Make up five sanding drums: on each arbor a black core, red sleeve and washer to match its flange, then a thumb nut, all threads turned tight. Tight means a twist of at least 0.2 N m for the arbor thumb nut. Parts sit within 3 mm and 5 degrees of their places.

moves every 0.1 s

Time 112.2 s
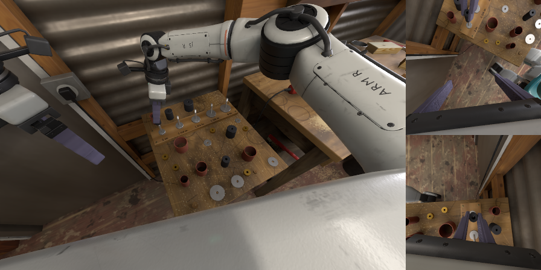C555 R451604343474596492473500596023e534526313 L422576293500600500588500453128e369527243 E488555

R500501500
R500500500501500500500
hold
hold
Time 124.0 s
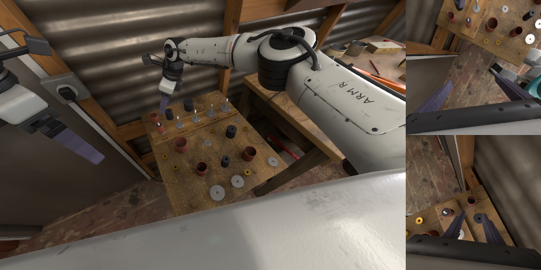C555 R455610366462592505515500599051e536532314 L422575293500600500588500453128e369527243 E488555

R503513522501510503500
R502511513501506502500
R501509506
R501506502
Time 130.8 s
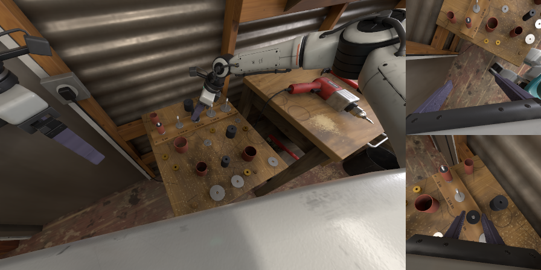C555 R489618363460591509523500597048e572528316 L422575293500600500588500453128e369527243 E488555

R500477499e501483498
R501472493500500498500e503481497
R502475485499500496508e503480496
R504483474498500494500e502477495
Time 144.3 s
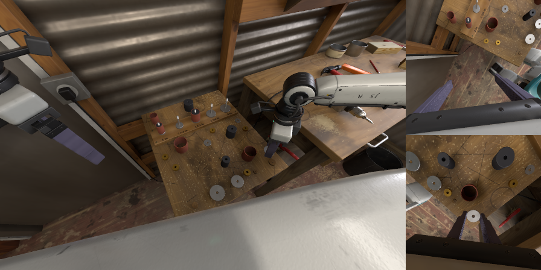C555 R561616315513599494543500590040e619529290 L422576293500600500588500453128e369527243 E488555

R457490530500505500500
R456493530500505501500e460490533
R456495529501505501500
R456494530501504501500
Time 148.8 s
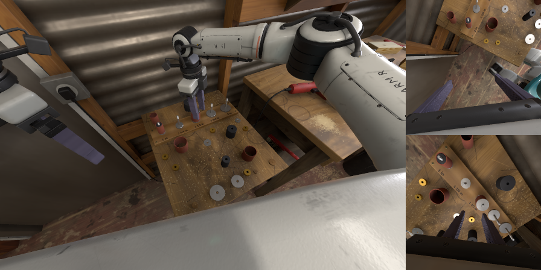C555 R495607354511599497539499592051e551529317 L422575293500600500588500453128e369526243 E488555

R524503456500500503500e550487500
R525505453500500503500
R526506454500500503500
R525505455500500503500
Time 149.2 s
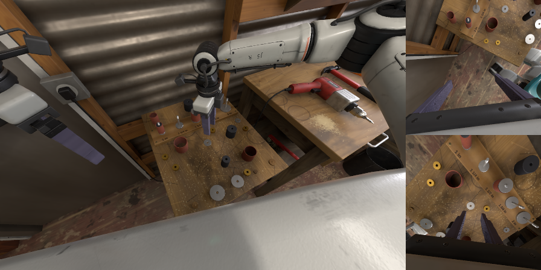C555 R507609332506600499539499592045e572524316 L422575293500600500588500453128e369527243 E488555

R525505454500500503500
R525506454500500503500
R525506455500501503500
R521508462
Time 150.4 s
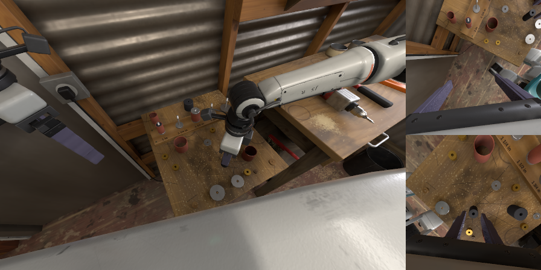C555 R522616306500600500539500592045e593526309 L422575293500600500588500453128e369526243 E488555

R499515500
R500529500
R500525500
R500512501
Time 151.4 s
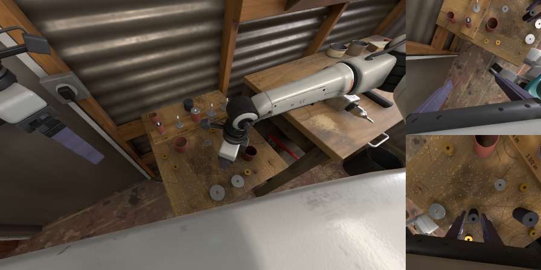C555 R521625306500600500539500592045e592531311 L422575293500600500588500453128e369526243 E488555

hold
hold
hold
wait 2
R495492506
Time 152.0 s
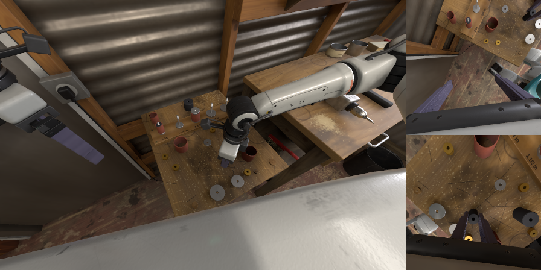C555 R521625306500600500539500592029e592531311 L422575293500600500588500453128e369526243 E488555

R487485513500501500500
R476482522500503500500
R467482530500505500500
R463482535501506500500e464492511
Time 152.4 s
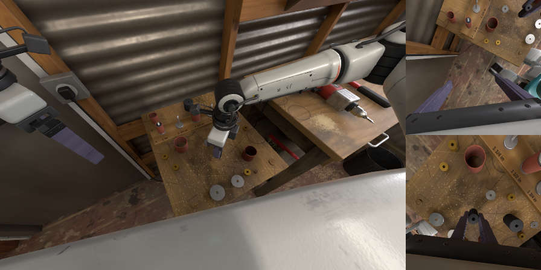C555 R512618315500600499543500590029e584528314 L422575293500600500588500453128e369526243 E488555

R462482535501507500500e464491509
R462482535501507501500e463494507
R461482536501507501500e463497505
R462482536501507500500e461496503
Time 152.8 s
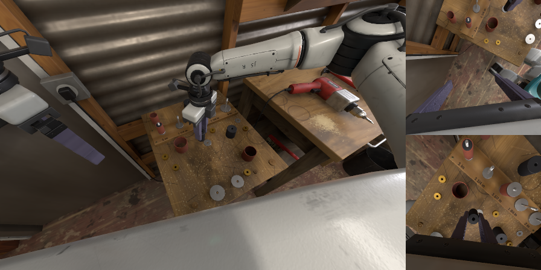C555 R498612329500600500551500586029e567526317 L422576293500600500588500453128e369527243 E488555

R462483535501507500500
R462482536501507501500
R463483535501506501500
R468486530501505500500
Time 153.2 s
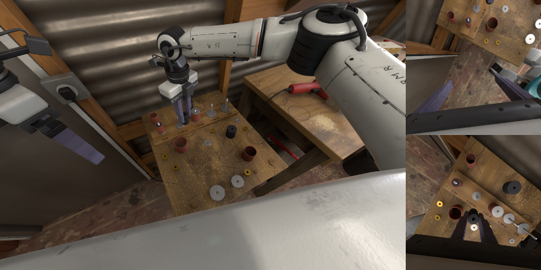C555 R479603346500600499561501579029e547526316 L422575293500600500588500453128e369526243 E488555

R475490524
R485496516502502500500
R493502508
hold
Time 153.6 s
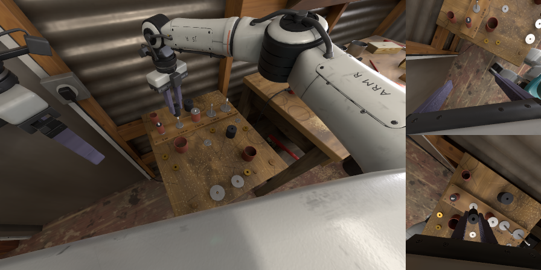C555 R471601353500600500563500577029e535528314 L422575293500600500588500453128e369526243 E488555

R500502501
hold
hold
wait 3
R500501500
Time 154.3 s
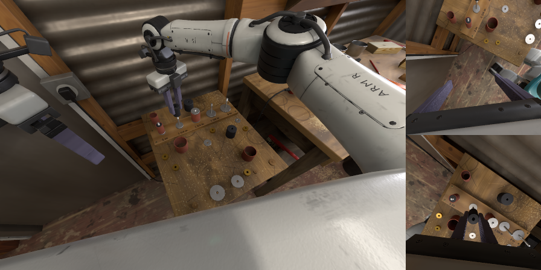C555 R471601353500600501563499577029e535528314 L422575293500600500588500453128e369527243 E488555

R500503500
R500505500499496500500
R500505500499488500500
R500505500500483500500
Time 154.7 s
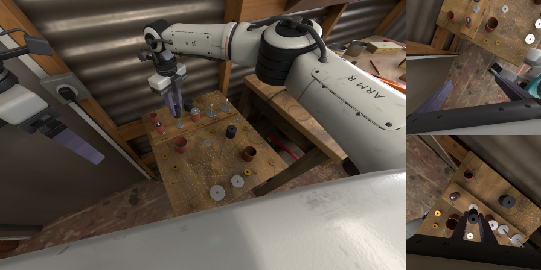C555 R471603353500600500554500584029e535529314 L422575293500600500588500453128e369527243 E488555

R500504500501481501500
R500503500500485501500
hold
R499501500
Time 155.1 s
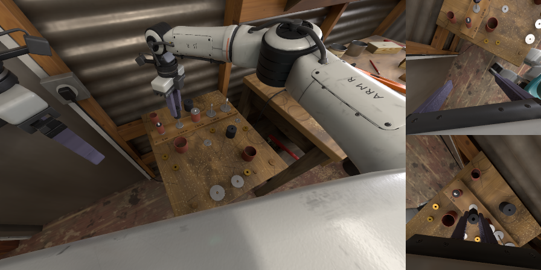C555 R471604353499600500539500592029e536530314 L422575293500600500588500453128e369527243 E488555

hold
R500500500
R500504500
R500512500
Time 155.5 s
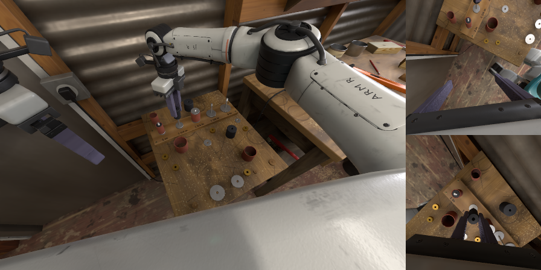C555 R471606353500600500539500592029e535530314 L422575293500600500588500453128e369527243 E488555

R500518500
R500519500
R500520500
R500520500
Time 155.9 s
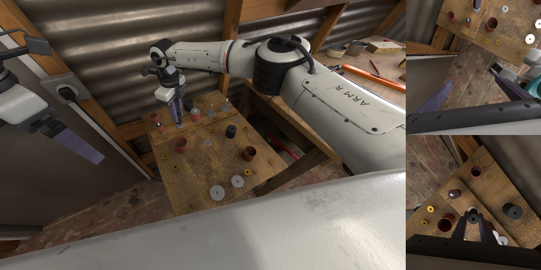C555 R471614353500600500539500592029e535535314 L422575293500600500588500453128e369527243 E488555

R500516500
R500511500
R500506500500499500512
hold
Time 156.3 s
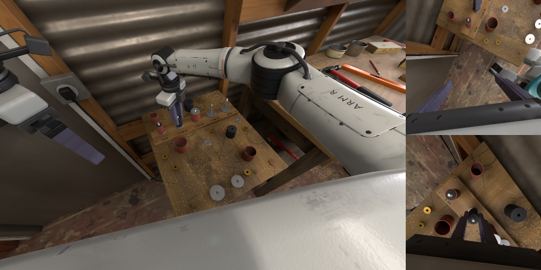C555 R471619353500600500539500592029e534537314 L422575293500600500588500453128e369527243 E488555

R500502500500500500500
hold
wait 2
R500500500
hold
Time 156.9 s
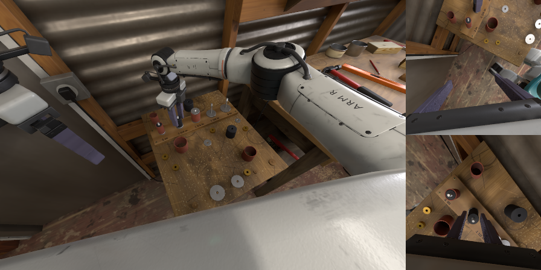C555 R471619353500600500539500592041e534538314 L422575293500600500588500453128e369527243 E488555

hold
R500490500
R498481501
R489479504502502504500
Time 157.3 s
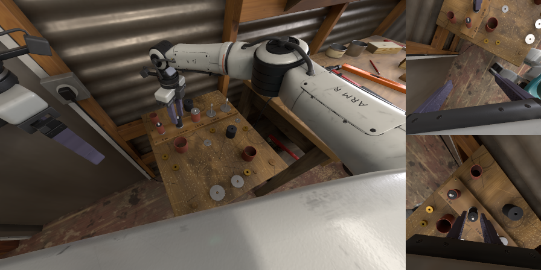C555 R470613353499600501539500592041e534535314 L422575293500600500588500453128e369527243 E488555

R478483507504503509508
R471489510505504512500
R466494511506505514500
R465497511507505515500
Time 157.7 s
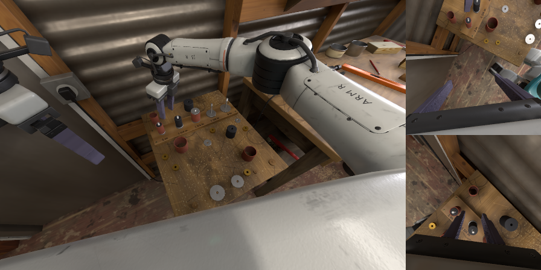C555 R457609357481598509545500589049e535534314 L422575293500600500588500453128e369527243 E488555

R466498512508505516500
R466499513509506516500
R467502512509505515500
R471507510507504512500
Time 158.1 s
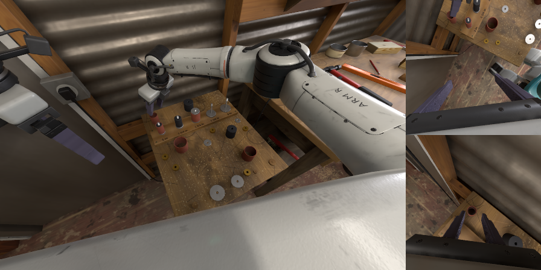C555 R445609362464591522551500586049e536537314 L422575293500600500588500453128e369527243 E488555

R477512508506503510500
R487513505504502506500
R495510502502501503500
R499506500
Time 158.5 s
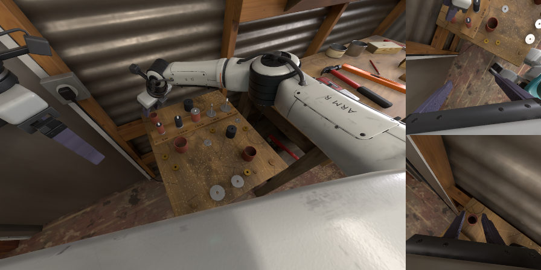C555 R438614365456585528554500584049e534541313 L422575293500600500588500453128e369527243 E488555

hold
hold
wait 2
R501517500
R501533500
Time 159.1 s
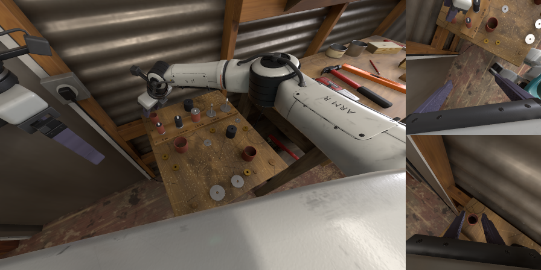C555 R438617365456585529554500584049e534543313 L422575293500600500588500453128e369527243 E488555

R500529499
R500513500
R500504501
hold
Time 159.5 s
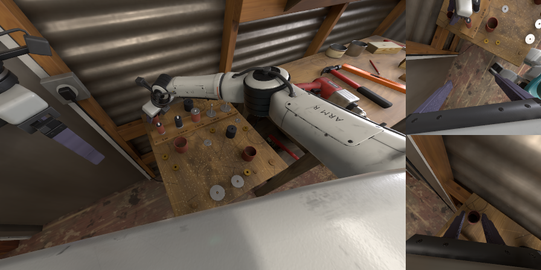C555 R438625365456585528554500584049e533548312 L422575293500600500588500453128e369527243 E488555

hold
R500499499500500501484
hold
hold
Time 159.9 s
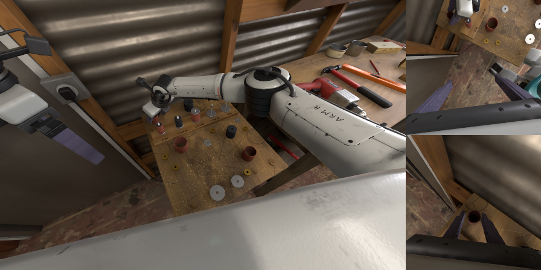C555 R438625364455585528554501584049e533548312 L422575293500600500588500453128e369527243 E488555

hold
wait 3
R500500500500500500497
hold
hold
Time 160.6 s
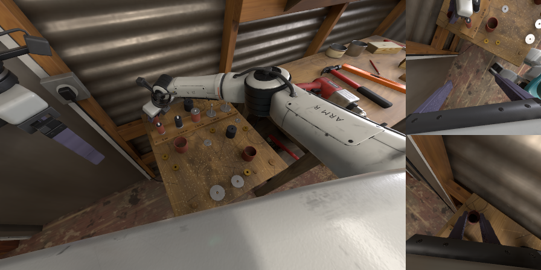C555 R438625364455585528554501584036e533548312 L422575293500600500588500453128e369527243 E488555

R502487499501499499500
R506473498501497499500
R517466494500494500500
R528468490499491500500
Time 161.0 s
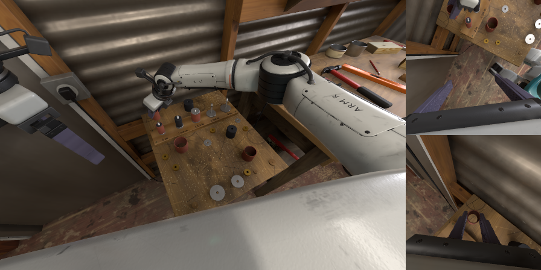C555 R444614362454585526549499587036e540542315 L423575293500600500588500453128e369527243 E488555

R537471488499489500500e548479510
R542475485499488500500
R544479484499489500500
R543482485499490500500
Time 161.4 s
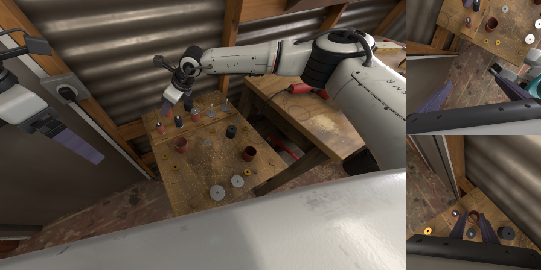C555 R461603356450585519534500594036e562534318 L422575293500600500588500453128e369527243 E488555

R534489488499492500500
R523497492
R511505495499498499500
R503509498
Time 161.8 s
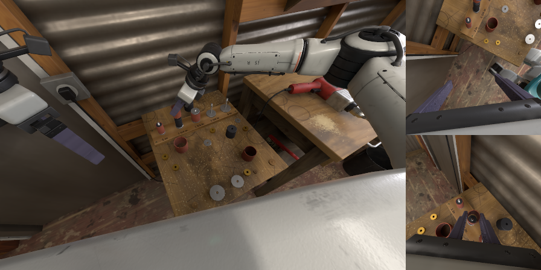C555 R470602353449585515529500596036e573533317 L422575293500600500588500453128e369527243 E488555

R500507500
R500502500500500500500
hold
hold
R500500501
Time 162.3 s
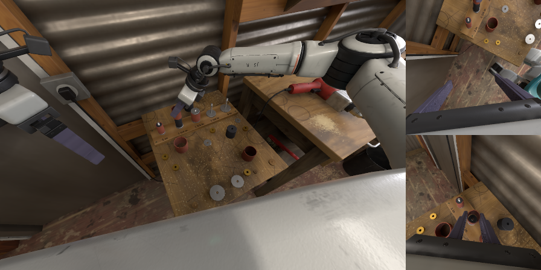C555 R470604353449585515529500596036e573534317 L422575293500600500588500453128e369527243 E488555

hold
hold
hold
R500501500
R500503500
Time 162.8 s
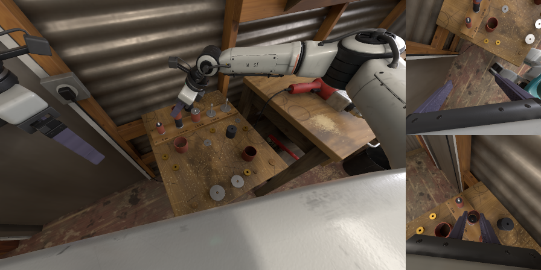C555 R470604353449585515529500596036e573534317 L422575293500600500588500453128e369527243 E488555

R500505500500504500500
R501505501500512500500
R501505501501517500500
R500505501501518500500
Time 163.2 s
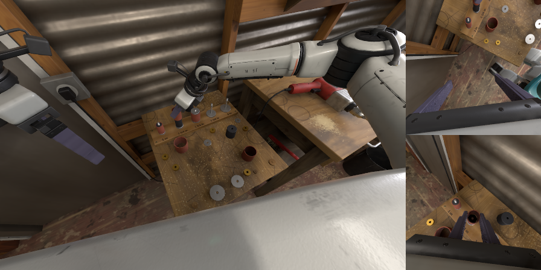C555 R470606354453585525546499589036e573533317 L422575293500600500588500453128e369527243 E488555

R500506501500515500500
hold
hold
hold
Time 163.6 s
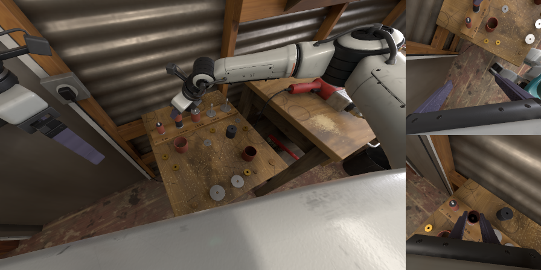C555 R470607354456585529554500584036e571532317 L422575293500600500588500453128e369527243 E488555

R500509500e499500500
R500519500
R500523500
R501522500
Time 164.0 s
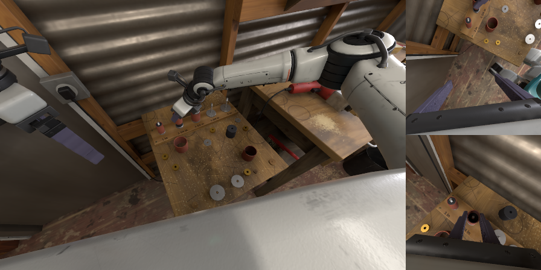C555 R470614354455585529554500584036e570534317 L422575293500600500588500453128e369526243 E488555

R501518500
R500509500500501500511
R500503500
R500501500
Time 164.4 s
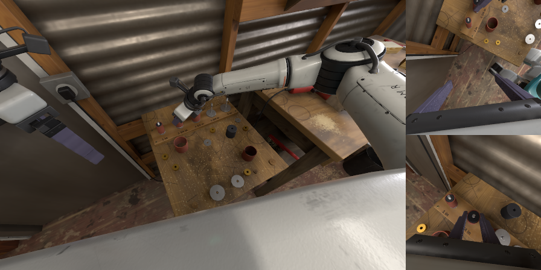C555 R470618354455585529555500584036e569537317 L422575293500600500588500453128e369526243 E488555

hold
hold
hold
R500487500
R502477499499499499500
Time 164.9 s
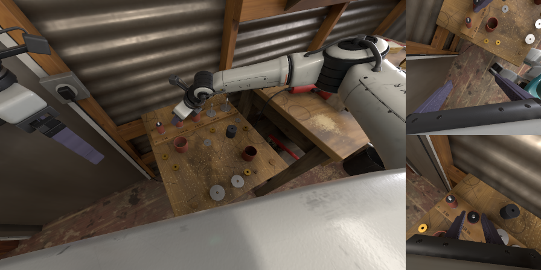C555 R470616354456585529555500584047e570536317 L422575293500600500588500453128e369526243 E488555

R514483491497499495500
R528496482494500490500
R534502479492500487500
R532503479491500486500
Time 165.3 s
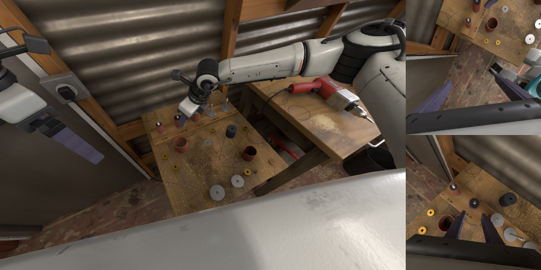C555 R482612347469593521554499584047e573530316 L422575293500600500588500453128e369526243 E488555

R531504480490500486500
R531504480490500486500
R533503480491500486500e497491500
R532502480491500486500e496490500
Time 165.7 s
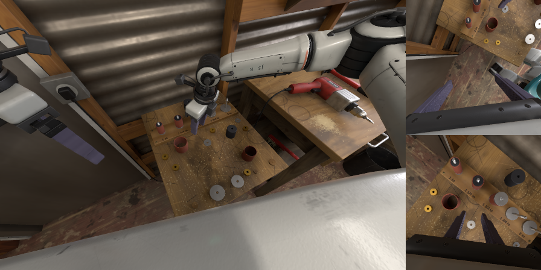C555 R495614338488599508554500584047e574527316 L422575293500600500588500453128e369527243 E488555

R529502482492500488500
R524503485494500491500
R516504490497500494500
R507505495498500497500
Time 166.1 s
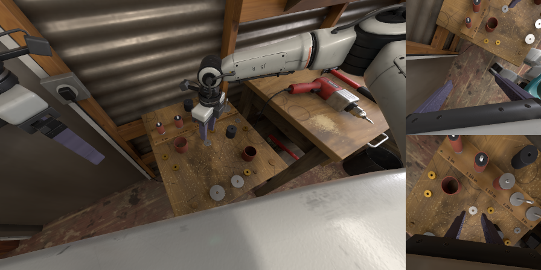C555 R504615332500600501554500584047e574526316 L422576293500600500588500453128e369527243 E488555

R502504498
hold
hold
hold
hold
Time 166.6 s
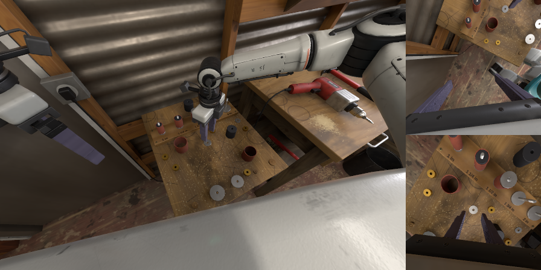C555 R504616332500600500554500584047e574526316 L422576293500600500588500453128e369527243 E488555

R500511500
R500522499
R501526499
R500524500
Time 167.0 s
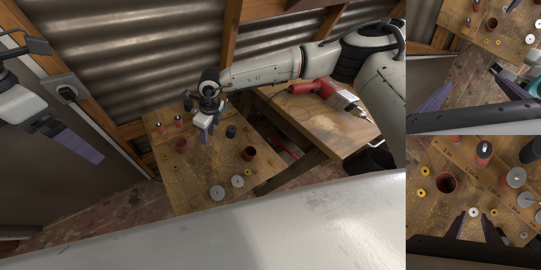C555 R505625332500600500554500584047e573530316 L422575293500600500588500453128e369527243 E488555

R500522500
R500519500
R500512500
R500506500
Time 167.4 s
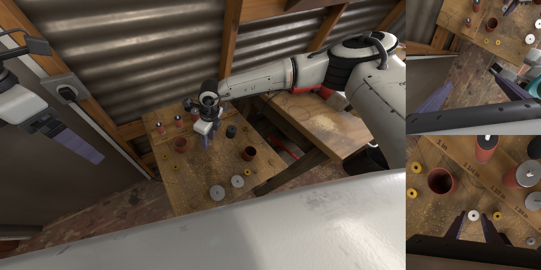C555 R504631332500600500554500584047e572535317 L422575293500600500588500453128e369527243 E488555

hold
hold
R500500500500500500475
hold
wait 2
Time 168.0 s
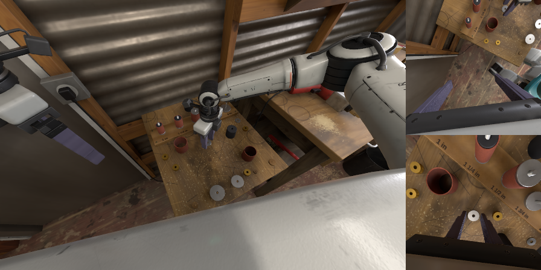C555 R504632332500600500554500584034e572535317 L422576293500600500588500453128e369527243 E488555

hold
hold
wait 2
R498486502500499500500
R494471505500497500500
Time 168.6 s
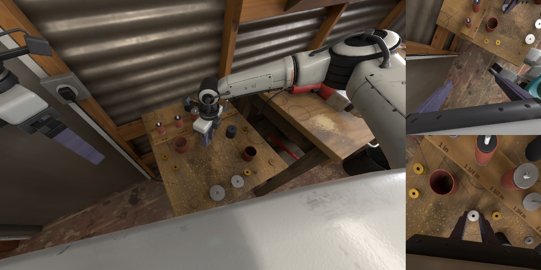C555 R504628333500600500553500585033e572534317 L422576293500600500588500453128e369527243 E488555

R483466511500494500500
R472468517500492500500
R464472522500491500500
R460476525501490500500
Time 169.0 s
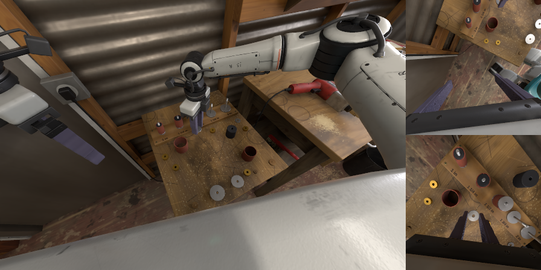C555 R491615340500600500543500590033e563529318 L422576293500600500588500453128e369527243 E488555

R458480527501490500500
R458482527501490500500
R464485523501492500500
R472489518501495501500
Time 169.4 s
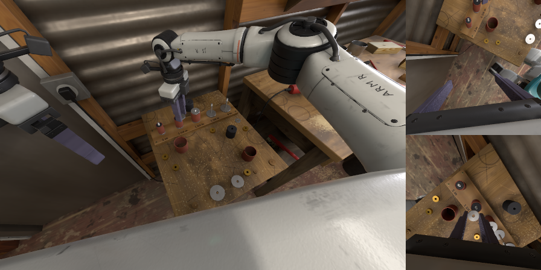C555 R475607351501600499530500595033e542530316 L423576293500600500588500453128e369527243 E488555

R483496511501497501500
R492502506
hold
R500502501
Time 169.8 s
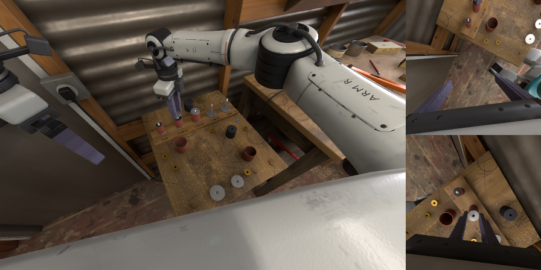C555 R471607353500600500528500596033e535531314 L422575293500600500588500453128e369527243 E488555

hold
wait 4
R500501500
R500503500
R500505500500504500500
